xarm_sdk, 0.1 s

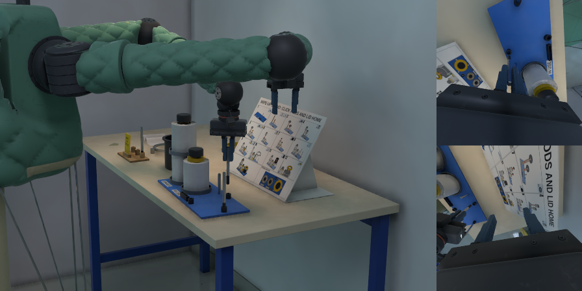R 801 -301 281, 0 0 -100, 95 -32 0, 58. L 604 -252 146, 0 1 -100, -66 75 1, 9. Base. Camera -721 -1828 697, 61 75 -24, 78 -63 0
right.set_servo_cartesian([801.1, -300.5, 281.5, 180.0, 0.0, 71.3])
right.set_gripper_position(450)
left.set_servo_cartesian([604.4, -251.9, 145.9, 179.6, 0.2, -138.9])
left.set_gripper_position(69)
base.move(0.0, 0.0, 0.0)

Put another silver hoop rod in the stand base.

right.set_servo_cartesian([801.3, -299.8, 281.9, 180.0, 0.0, 71.3])
left.set_servo_cartesian([603.0, -255.8, 129.2, 179.9, 0.1, -138.9])
left.set_gripper_position(1)
base.move(0.0, -0.1, 0.0)
